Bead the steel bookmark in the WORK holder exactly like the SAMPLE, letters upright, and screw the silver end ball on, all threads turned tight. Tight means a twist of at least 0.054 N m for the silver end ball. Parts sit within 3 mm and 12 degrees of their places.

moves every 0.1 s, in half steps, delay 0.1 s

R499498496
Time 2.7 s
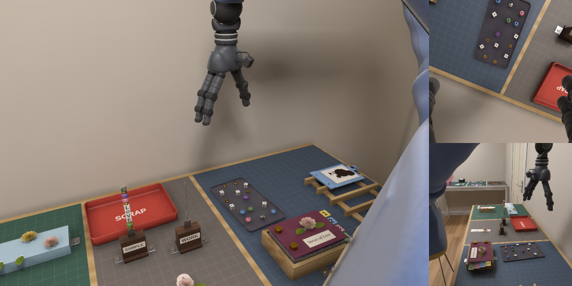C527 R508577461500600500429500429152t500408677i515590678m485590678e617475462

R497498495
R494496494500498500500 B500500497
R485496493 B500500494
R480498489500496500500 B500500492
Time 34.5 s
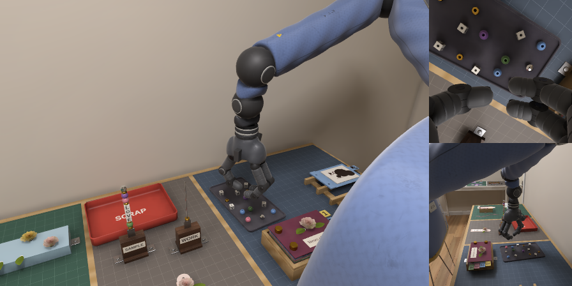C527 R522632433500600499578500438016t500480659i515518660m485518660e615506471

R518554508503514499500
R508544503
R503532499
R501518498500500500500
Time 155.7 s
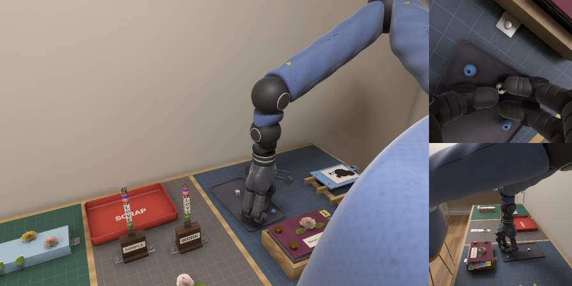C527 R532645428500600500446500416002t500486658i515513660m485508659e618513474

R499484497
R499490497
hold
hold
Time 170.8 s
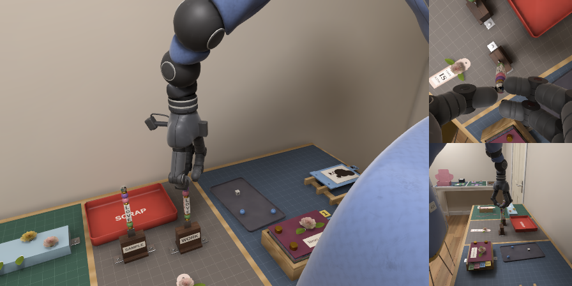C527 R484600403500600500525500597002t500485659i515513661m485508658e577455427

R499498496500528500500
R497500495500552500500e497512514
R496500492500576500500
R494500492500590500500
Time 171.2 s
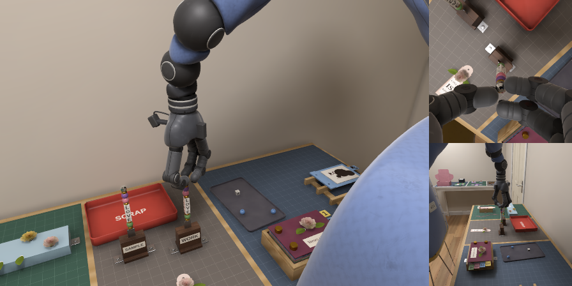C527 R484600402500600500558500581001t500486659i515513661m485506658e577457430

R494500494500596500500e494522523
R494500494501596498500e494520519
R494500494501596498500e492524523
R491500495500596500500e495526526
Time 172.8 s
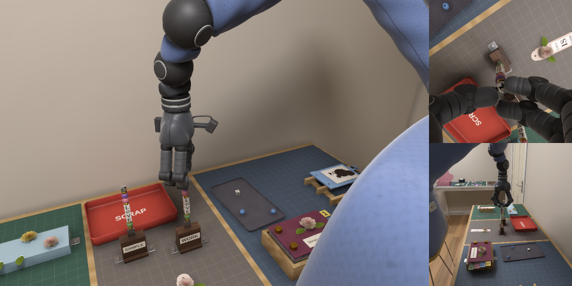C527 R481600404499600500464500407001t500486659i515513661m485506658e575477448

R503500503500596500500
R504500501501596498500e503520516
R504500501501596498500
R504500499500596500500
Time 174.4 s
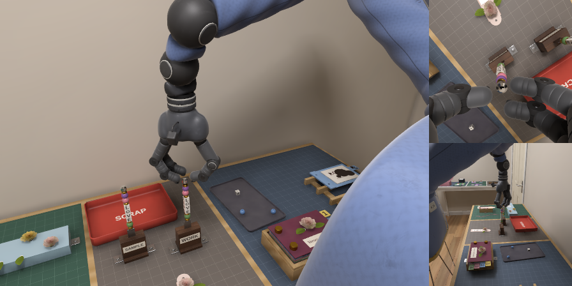C527 R483600405500600500403500524018t500478659i515521661m485518659e576485455

hold
hold
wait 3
R497498497500478500500e501494496
R494498498500454500500
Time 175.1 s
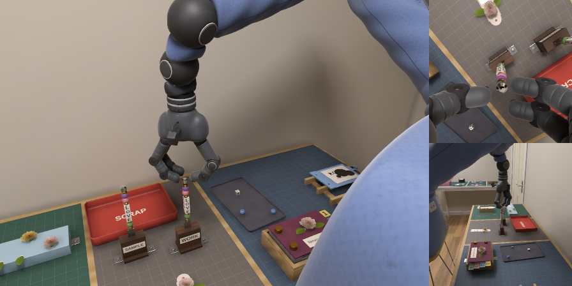C527 R483600405500600500402500518020t500478659i515521660m485520660e576485455

R494498498500430500500
R494500498500414500500e499486489
R492500497500408500500
R491498495500406500500e498482487
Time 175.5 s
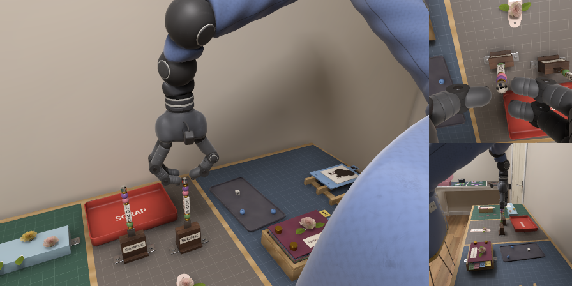C527 R482600405500600500409500459020t500478659i515521660m485520660e576481452

R493496496499404502500e501480485
R494498494499402502500e500480487
R496498492500402500500e496482486
R497498490500402500500
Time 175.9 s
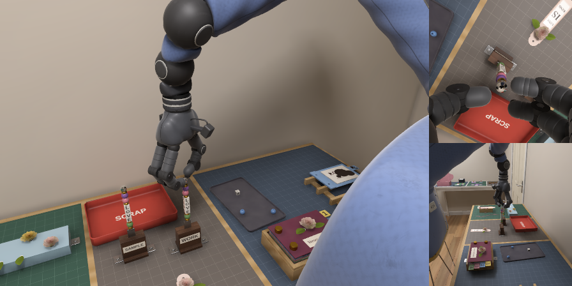C527 R481600405500600499460499408020t500478659i515521660m485520660e575476448

R495498490500402500500e497482484
R497498490500402500500e498478480
R499498489499402502500e500478481
R501498490499400502500
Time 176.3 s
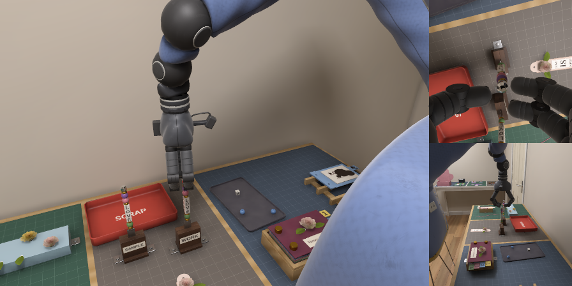C527 R480600403500600499532499405020t500478659i515521660m485520660e574471444

R503496492502402501500
R503498492500402500500e502480482
R503498491500400500500e503478480
R505498491500400500500e505478480
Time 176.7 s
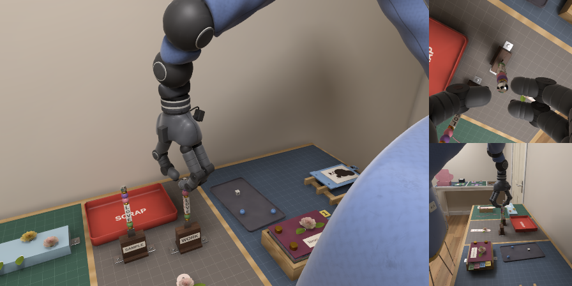C527 R481600402500600500588500452020t500478659i515521660m485520660e574466439

R506498494500402500500e506480483
R508498496500402500500e508480484
R507498498499402502500
R505498497499402502500e506480483
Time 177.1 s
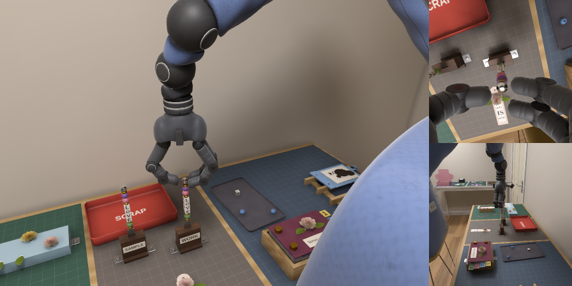C527 R483600401500600500597500524020t500478659i515521660m485520660e575462435

R504496499500400500500
R504496499500402500500
R506498502500404500500e505482480
R506500502500416500500
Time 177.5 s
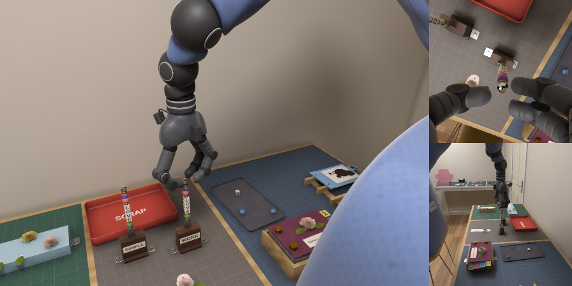C527 R484600402500600500555500583020t500478659i515521660m485520660e576457430

R502498501500434500500
R500498500500460500500
R498498499500484500500
hold
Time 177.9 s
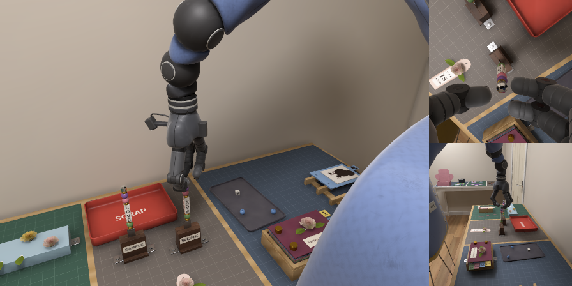C527 R484600403500600500525500597020t500478659i515521660m485520660e576455428

R499498496
hold
hold
R501498498
R500498500t500506499i500496500m500496500
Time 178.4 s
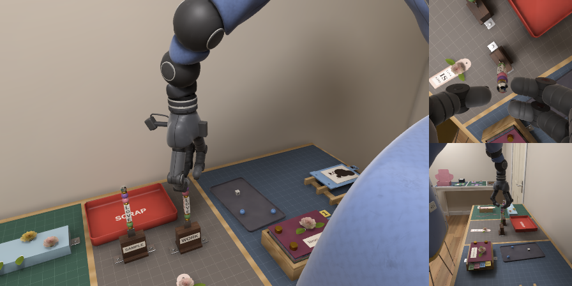C527 R484600403500600500525500597020t500478659i515521660m485520660e577455428

Ri500495500
Rt500506500i500495500m500496501
Ri500495500m500495500
Rt500503500i500495500m500495500
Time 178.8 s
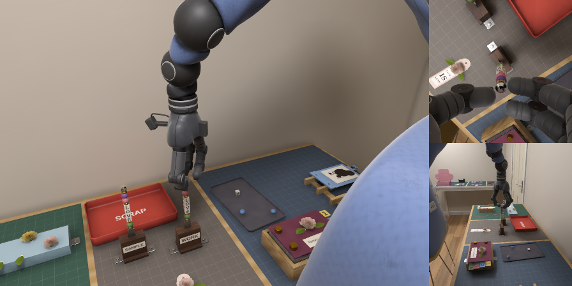C527 R484600403500600500526500597009t500484659i515516660m485516660e577455428

Rt500503500i500495500m500495500
Rt500504500i500495500m500495500
Rt500499500i500500499m500495500
Rt500501498i500498498m500500499
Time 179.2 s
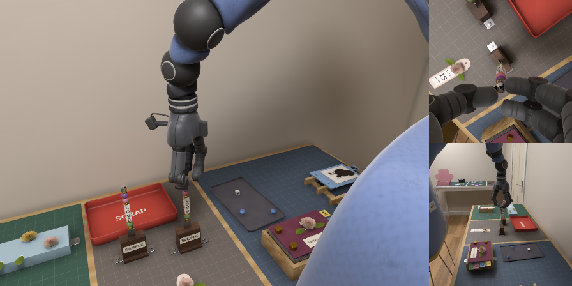C527 R484600403500600500526500597003t500486660i515513661m485510660e577455428

Rt500503497i500496497m500499498
Rt500506497i500494498m500498498
Rt500506497
R499498497500502500500i500493497m500498499
R499500496500520500500t500506497m500498500e499504502
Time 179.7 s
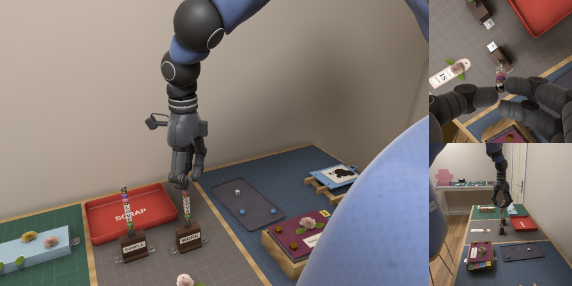C527 R484600403500600500526500597002t500486659i515513661m485507658e577455428

R497500495500542500500
R496500492500566500500m500499500
R496500492501586498500e494520523
R496500494501594498500
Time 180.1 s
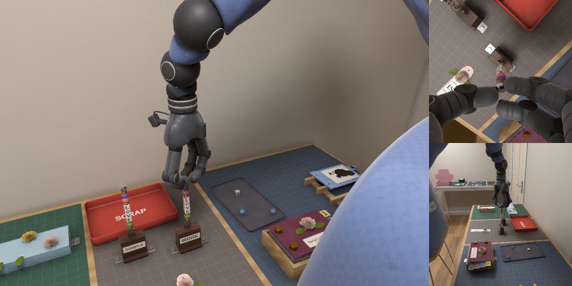C527 R484600402500600500560500580001t500486659i515514661m485506658e577458431

R494500494500596500500e494524523
R492500493500596500500e496524524
R493500496500596500500e494526523
R492500497501596498500e494526525
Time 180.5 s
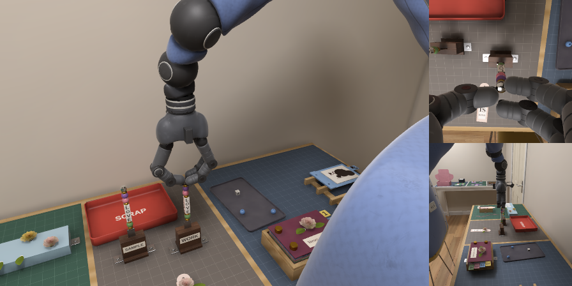C527 R483600401500600499598500521001t500486659i515514661m485506658e576462435

R492500499501596498500e494526523
R492500499500596500500e496526524
R494500500502596501500
R495500503503596499500
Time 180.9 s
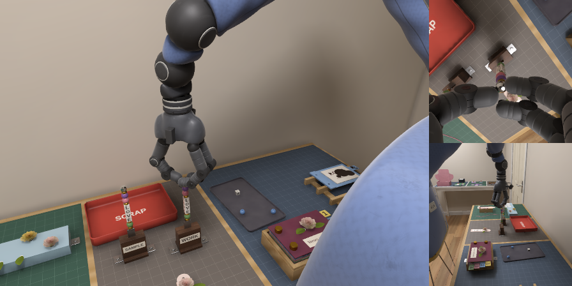C527 R481600402500600499587500451001t500486659i515514661m485506658e575467440

R495500503501596498500e497528522
R495500503500596500500
R497500503500596500500e501526523
R498500506500596500500
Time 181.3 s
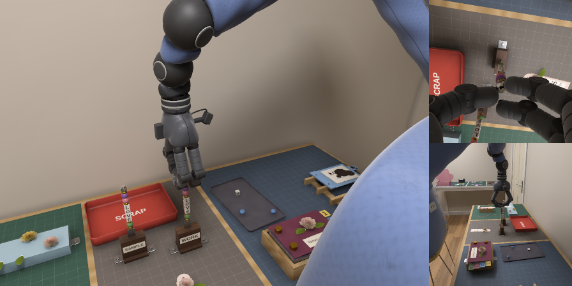C527 R480600403500600500533500406001t500486659i515514661m485506658e575472445

R498500506500596500500e501524522
R499500504500596500500
R501500503501596498500
R503500503501596498500e502524518
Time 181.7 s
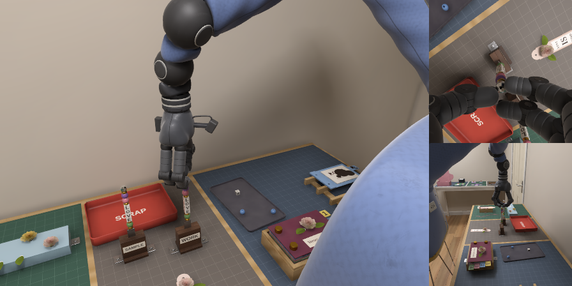C527 R480600404500600499462499408001t500486659i515514661m485506658e575478449

R503500503502596501500
R506500502502596501500e505522516
R506500500500596500500
R505500497500596500500e503522516
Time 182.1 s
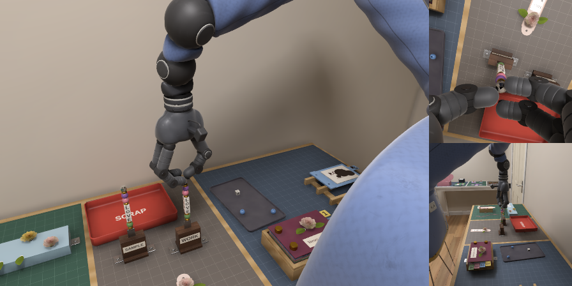C527 R482600405499600500410499456001t500486659i515514661m485506658e576482453

R505500497501592498500
R505500497501576498500
R503500497500556500500t500505497i500494497e503512510
R501500496500530500500t500502499i500498499
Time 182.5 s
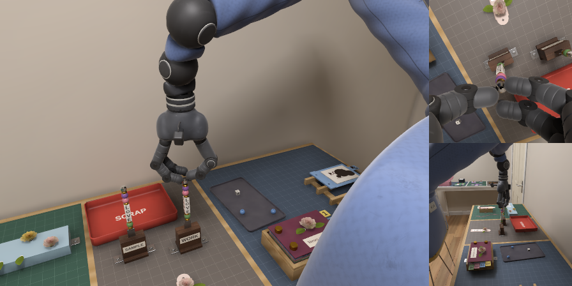C527 R483600406500600500401500516001t500486659i515514661m485506658e577485455

Rt500499500i500501500m500501500
Rt500497500i500502500m500502500
Rt500496500i500504500m500504500
Rt500495500i500505500m500506500
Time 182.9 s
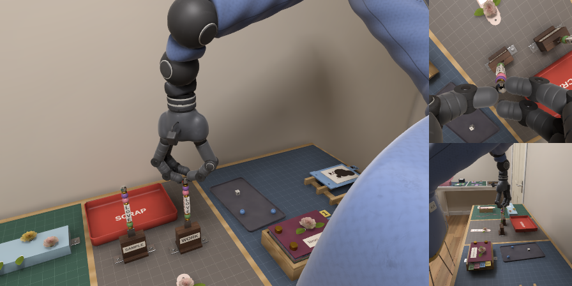C527 R483600406500600500403500525004t500484659i515515661m485507658e577485455

Rt500494500i500506500m500512501
Ri500504500m500510502
Rm500507502
Ri500500499
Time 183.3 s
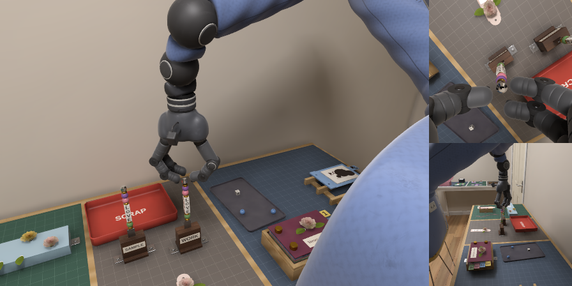C527 R483600406500600500403500524018t500478659i515521661m485518659e577485455

Rm500502500
hold
Rm500501500
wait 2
R499498497500478500500
R496498499500454500500
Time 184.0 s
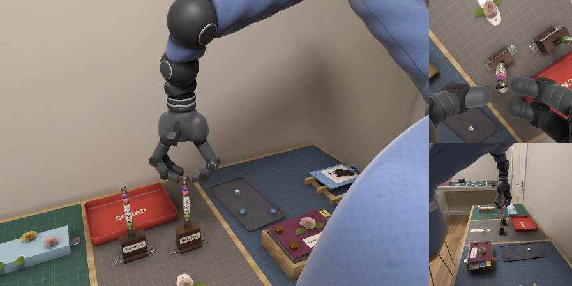C527 R483600406500600500403500523020t500478659i515520660m485520660e577485455

R494498498500430500500e499488491
R492498497500414500500
R491498497500408500500
R491498495500406500500e498482487
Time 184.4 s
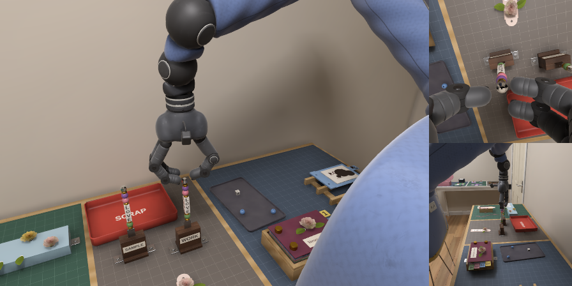C527 R482600406500600500405500468020t500478659i515520660m485520660e576482452

R493498496500404500500e499476483
R494496494499402502500e499480485
R494498492499402502500e498484487
R497498490500402500500e497482484
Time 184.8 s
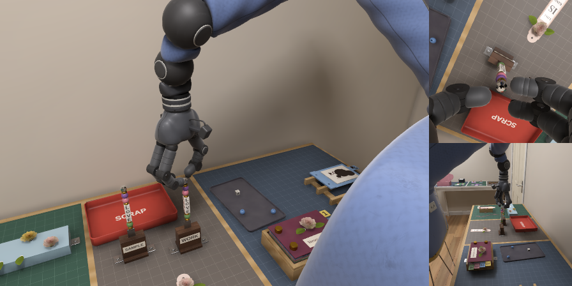C527 R480600405500600499451499413020t500478659i515520660m485520660e575477448

R498498489502402501500e497482484
R498498489499402502500e499480485
R501498492500402500500e499480483
R501498492500400500500e499480483
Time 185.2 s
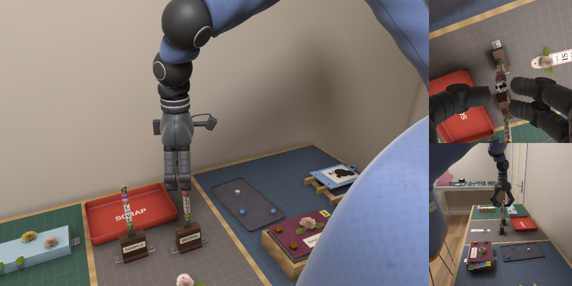C527 R480600403500600499523499403020t500478659i515520660m485520660e574472444

R501498490500400500500e502480482
R503496491499402502500e504478482
R505498491500402500500e504480482
R506498494500400500500e504480482
